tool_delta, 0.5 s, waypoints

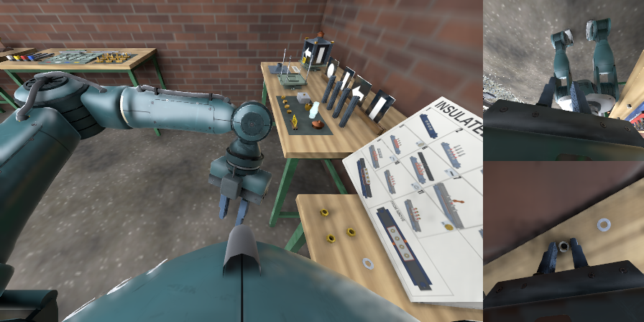R 840 440 79, 40 91 -11, -27 0 -96, 27. L -21 335 158, -19 91 -37, 89 0 -46, 29. Base. Head 0 46. Camera 456, 0 72 70, 100 0 0

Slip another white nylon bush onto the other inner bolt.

R504500491500500500473
